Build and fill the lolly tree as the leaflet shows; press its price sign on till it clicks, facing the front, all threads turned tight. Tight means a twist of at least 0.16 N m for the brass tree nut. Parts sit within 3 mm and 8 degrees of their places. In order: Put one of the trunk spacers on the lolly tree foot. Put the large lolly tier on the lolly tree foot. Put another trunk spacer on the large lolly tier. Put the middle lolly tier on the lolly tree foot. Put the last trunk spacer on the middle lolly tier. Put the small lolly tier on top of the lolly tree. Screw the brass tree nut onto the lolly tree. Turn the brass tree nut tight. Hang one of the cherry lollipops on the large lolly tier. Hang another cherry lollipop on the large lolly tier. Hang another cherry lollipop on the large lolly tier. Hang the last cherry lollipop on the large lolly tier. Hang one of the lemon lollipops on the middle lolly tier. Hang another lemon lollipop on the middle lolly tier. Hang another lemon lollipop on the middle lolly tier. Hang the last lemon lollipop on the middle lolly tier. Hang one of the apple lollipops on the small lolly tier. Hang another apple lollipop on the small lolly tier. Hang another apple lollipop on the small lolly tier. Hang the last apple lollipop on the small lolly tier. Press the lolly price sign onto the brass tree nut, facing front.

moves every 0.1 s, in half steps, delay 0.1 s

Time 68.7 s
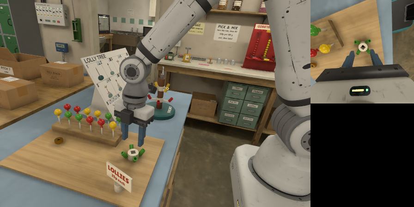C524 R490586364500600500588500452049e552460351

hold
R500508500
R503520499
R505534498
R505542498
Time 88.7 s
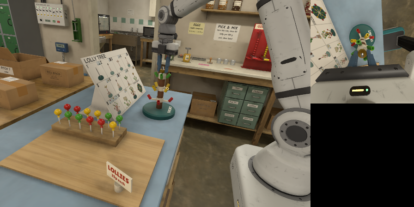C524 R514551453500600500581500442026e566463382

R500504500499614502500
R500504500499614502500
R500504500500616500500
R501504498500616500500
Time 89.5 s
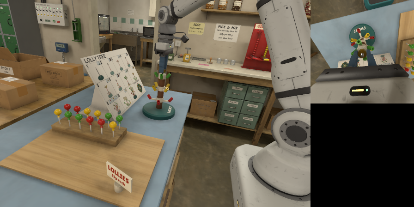C524 R514551453500600500443500418026e566463382

R501504498500614500500
R501504498499614502500
R499504497499614502500
R499504497499614502500
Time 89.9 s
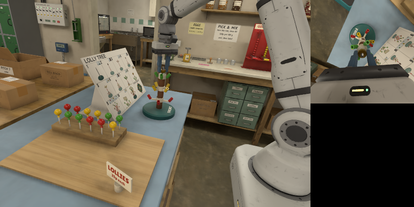C524 R514551453500600500402500482026e566463382

R499504497499614502500
R499504497499614502500
R499504497499614502500
R499504497499614502500
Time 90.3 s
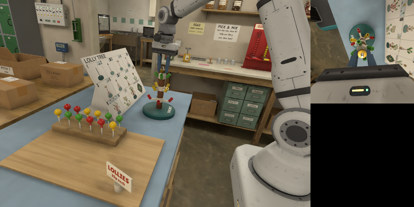C524 R514551453500600501417500556026e566463382

R499504497499616502500
R499504497499616502500
R499504497499614502500
R499504497499614502500
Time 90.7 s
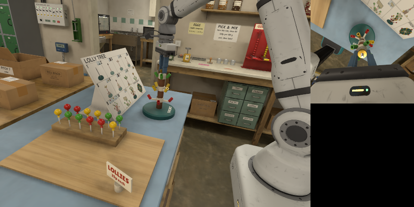C524 R514551453500600500481500598026e566463382

R498504499499610502500
R498504499499594502500
R498504499500570500500
R498504499500540500500
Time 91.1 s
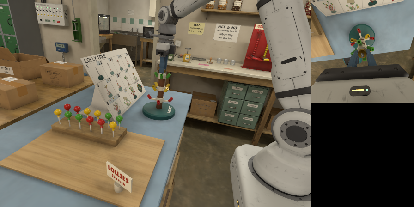C524 R514551453500600500547500588026e566463382

hold
hold
hold
R498504499500502500510
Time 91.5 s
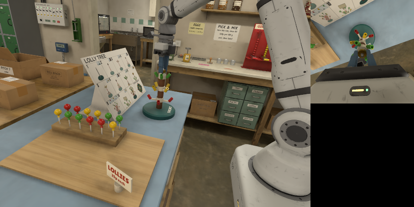C524 R514551453500600500557500582026e566463382

R498504499500502500507
hold
hold
R502498501500490500500
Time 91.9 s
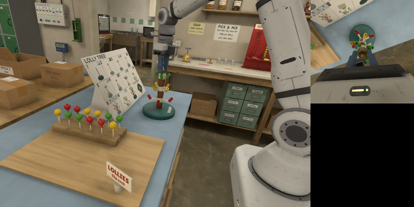C524 R514552453500600500558500582033e566463382

R502494501500476500500
R502492501500450500500
R500494500500418500500
R500498500500394500500
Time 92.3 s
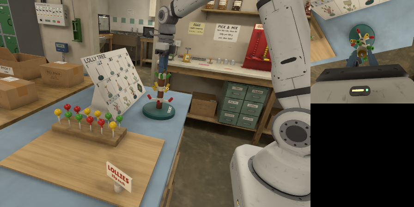C524 R514551453500600500537500593033e566463382

R500500500500384500500
R500500500500382500500
R500498500500382500500
R500500500501384498500
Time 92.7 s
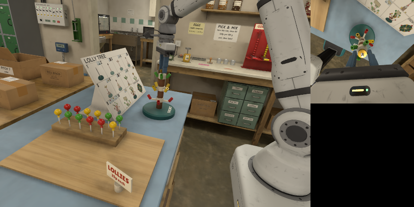C524 R514551453500600500451500587033e566463382

R500500500501384498500
R501500498501384498500
R500500500500384500500
R500500500500384500500
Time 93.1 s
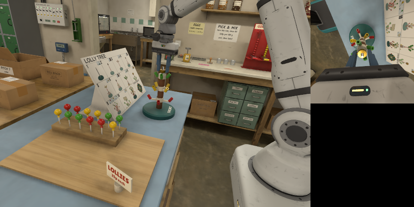C524 R514551453500600500403500525033e566463382

R500500500498384499500
R500500500501382498500
R500500500501382498500
R500498500500384500500
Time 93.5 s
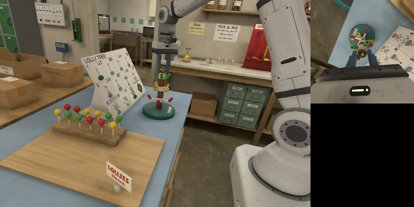C524 R514551453500600500415500447033e566463382

R500498500500384500500
R500500500500384500500
R501500498501384498500
R500500500501384498500
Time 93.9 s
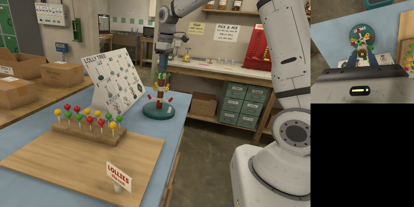C524 R514551453500600500478500402033e566463382

R500500500500382500500
R502500501500382500500
R502500501500384500500
R500498500501384498500
